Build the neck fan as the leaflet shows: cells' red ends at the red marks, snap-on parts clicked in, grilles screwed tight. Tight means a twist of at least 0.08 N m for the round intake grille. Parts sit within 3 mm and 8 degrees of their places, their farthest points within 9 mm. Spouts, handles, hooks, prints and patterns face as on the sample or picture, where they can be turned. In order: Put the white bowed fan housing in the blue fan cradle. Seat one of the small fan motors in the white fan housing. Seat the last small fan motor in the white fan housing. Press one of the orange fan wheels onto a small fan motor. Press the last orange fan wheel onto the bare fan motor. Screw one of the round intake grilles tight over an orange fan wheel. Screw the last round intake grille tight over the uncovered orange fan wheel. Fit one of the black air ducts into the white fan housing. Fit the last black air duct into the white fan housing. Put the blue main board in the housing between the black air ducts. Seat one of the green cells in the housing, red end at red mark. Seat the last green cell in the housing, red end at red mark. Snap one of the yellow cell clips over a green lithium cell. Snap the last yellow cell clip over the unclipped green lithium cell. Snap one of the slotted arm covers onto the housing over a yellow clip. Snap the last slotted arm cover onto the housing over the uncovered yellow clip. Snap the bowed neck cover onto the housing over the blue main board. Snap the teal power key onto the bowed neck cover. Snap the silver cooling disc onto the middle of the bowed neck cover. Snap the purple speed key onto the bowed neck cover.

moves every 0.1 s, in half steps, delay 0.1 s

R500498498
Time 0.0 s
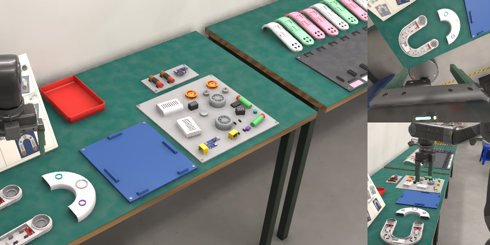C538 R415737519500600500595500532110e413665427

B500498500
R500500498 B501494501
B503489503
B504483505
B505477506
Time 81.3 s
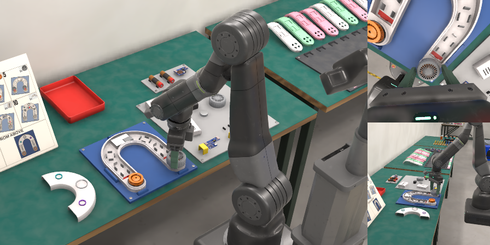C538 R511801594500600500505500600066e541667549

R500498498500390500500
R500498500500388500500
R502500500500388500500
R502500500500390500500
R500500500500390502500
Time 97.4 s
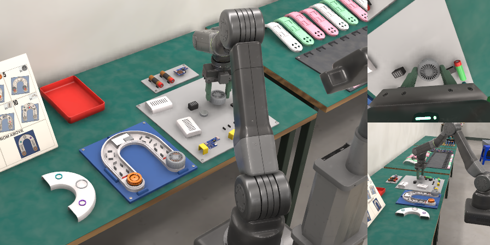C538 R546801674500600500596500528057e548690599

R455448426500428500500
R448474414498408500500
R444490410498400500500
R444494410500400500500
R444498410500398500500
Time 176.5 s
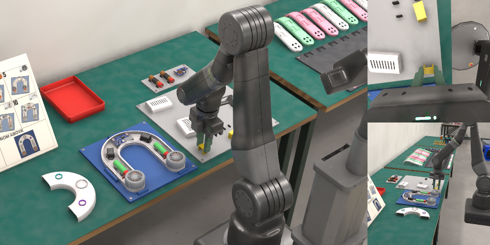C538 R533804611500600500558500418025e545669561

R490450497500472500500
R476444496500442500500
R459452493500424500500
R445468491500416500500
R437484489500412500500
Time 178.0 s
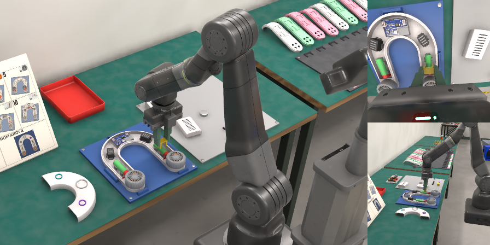C538 R500797607500600500579499561025e536670555

hold
hold
R500498498
hold
hold
R502516500500500500490
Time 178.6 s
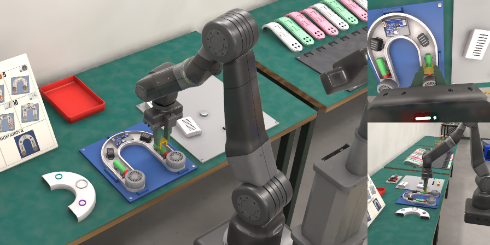C538 R500796607500600500579500561025e536670554

R502530500
R500530500
R500520500
R502510498
R502502498500500500500
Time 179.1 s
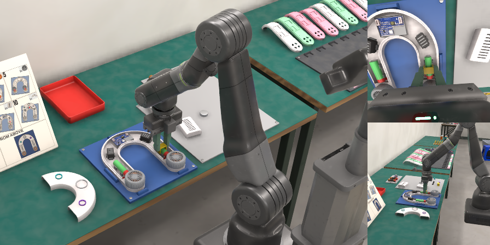C538 R500802607500600500579500561025e532672558

hold
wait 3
R500508500
R500516500
R500524500
R500528500
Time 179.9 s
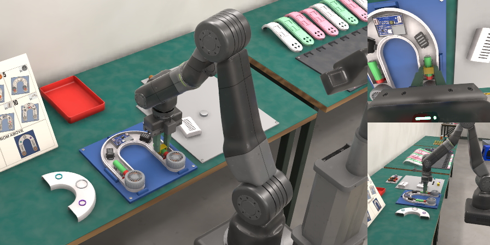C538 R500803607500600500579500561025e532672558

R500530500
R502526498
R502518498
R502508498
R502502498
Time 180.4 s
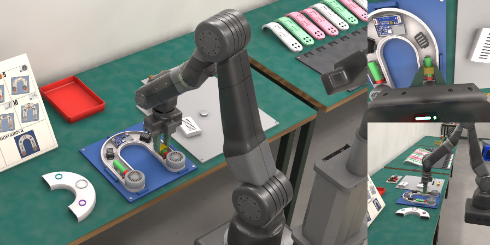C538 R500803607500600500579500561025e532672558

R500498498
R500494498
hold
R500494498
hold
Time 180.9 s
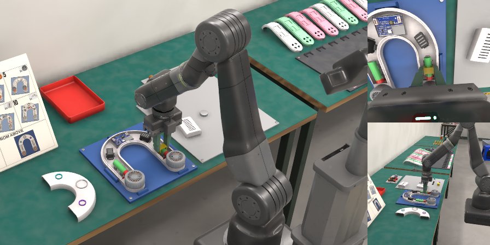C538 R500802607500600500579499561025e532672558

hold
hold
R502502500
R502504498
hold
R500500500
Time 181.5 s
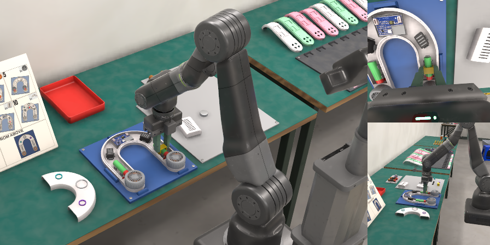C538 R500803607500600500579500561025e532672558

hold
hold
R502500498500500500510
R502500498500500500509
hold
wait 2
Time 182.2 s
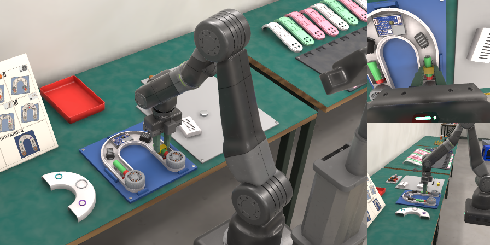C538 R500803607500600500579500561035e532672558

hold
R500498500
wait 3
R502474498500500500504
R508450501
R544450516500498500500
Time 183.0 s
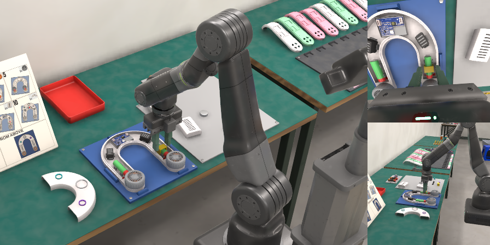C538 R500799607500600500579500561034e533672557

R583466531500494500500
R606482541500492500500
R610492545500490500500
R612498545500490500500
R614500544502490498500
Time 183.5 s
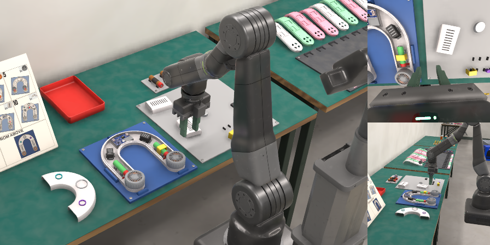C538 R524793617499600500575501567038e545668556

R614502544502490498500
R610504545500490498500
R598512540500492498500
R579518531502494498500
R552522520
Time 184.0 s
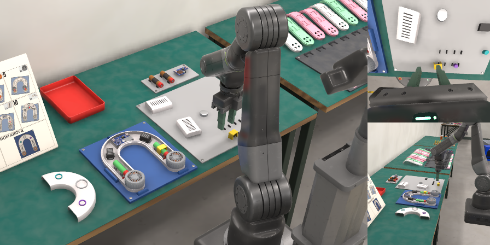C538 R552794628499600499569501572038e554669563

R527522510
R510514503
hold
R500500498500500500500
hold
hold
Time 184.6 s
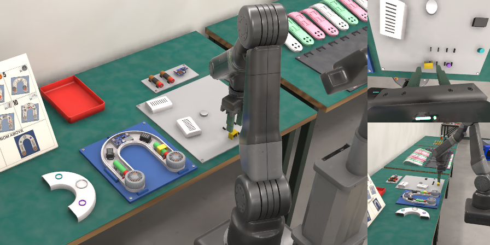C538 R557798630500600500568500573038e556671569

hold
R498514500
R498528500
R500530498
R500522498
R500510498
